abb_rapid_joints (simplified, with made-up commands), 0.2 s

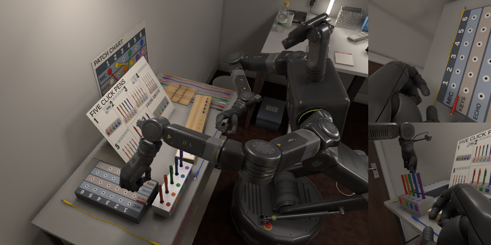R joints 79 34 -98 134 -24 -45 137, 376 112 855, 3 89 -45, 86 20 47, 4, tips 17 33 106, 18 61 108, 6 43 74, -10 40 66, -21 39 60. L joints 126 44 -114 65 74 -81 54, 655 445 916, -18 13 -98, -79 -61 6, 8, tips 17 -31 107, 18 -63 108, 6 -43 74, -10 -40 66, -21 -39 60. Torso joints 148. Base. Camera 442 915 1695, 10 -71 -70, -99 -14 0
T_ROB_R: MoveAbsJ [79.3,33.9,-98.2,134.3,-23.6,-45.2,137.2], v10, fine, tool0;
T_ROB_R: g_MoveTo 4.0;
T_ROB_R: Set_thumb [17.5,33.2,106.5];
T_ROB_R: Set_index [18.2,61.3,107.8];
T_ROB_R: Set_middle [6.3,43.1,74.1];
T_ROB_R: Set_ring [-9.8,40.1,66.5];
T_ROB_R: Set_little [-21.3,39.2,59.7];
T_ROB_L: MoveAbsJ [126.3,44.3,-113.9,65.1,74.3,-80.7,53.5], v10, fine, tool0;
T_ROB_L: g_MoveTo 7.6;
T_ROB_L: Set_thumb [17.5,-30.7,106.6];
T_ROB_L: Set_index [17.7,-63.3,107.6];
T_ROB_L: Set_middle [6.4,-43.3,73.9];
T_ROB_L: Set_ring [-10.1,-40.1,66.0];
T_ROB_L: Set_little [-21.1,-39.1,59.6];
Set_torso [148.2];
Set_base [0.0,0.0,0.0];

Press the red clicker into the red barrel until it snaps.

T_ROB_R: MoveAbsJ [79.2,33.9,-98.2,134.2,-23.7,-45.2,137.2], v10, fine, tool0;
T_ROB_R: Set_thumb [17.5,33.3,106.5];
T_ROB_R: Set_index [18.2,61.5,107.8];
T_ROB_R: Set_middle [6.1,43.9,74.4];
T_ROB_R: Set_ring [-9.7,39.5,66.1];
T_ROB_R: Set_little [-21.0,39.2,60.0];
T_ROB_L: MoveAbsJ [125.0,42.4,-115.0,63.6,72.8,-85.6,62.5], v80, fine, tool0;
T_ROB_L: g_MoveTo 7.8;
T_ROB_L: Set_thumb [17.5,-30.6,106.6];
T_ROB_L: Set_index [18.1,-63.1,108.1];
T_ROB_L: Set_middle [6.4,-43.3,74.0];
T_ROB_L: Set_ring [-10.2,-40.2,65.9];
T_ROB_L: Set_little [-20.8,-39.0,59.7];
Set_base [0.1,0.1,0.0];
